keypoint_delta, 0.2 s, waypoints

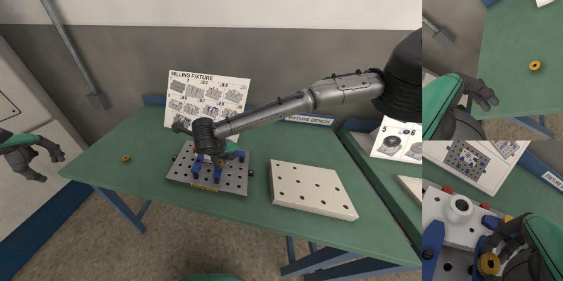R 30 386 328, 0 100 -1, 53 0 85, 18, tips 6 29 123, 25 63 125, -1 62 124, -10 41 57, -21 41 52. L -430 301 235, 0 100 0, 20 0 -98, 50, tips 15 -15 125, 23 -79 126, 6 -79 125, -10 -40 66, -21 -39 60. Base. Head -2 35. Camera 472, 0 66 75, 100 0 0

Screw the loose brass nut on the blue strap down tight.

R501499501508500510493500487t519541480i495480492m506483492r500502499l500501499 L500500500500500505502500496t500500500i500500500m500499500r500500500l500500500 B500500500
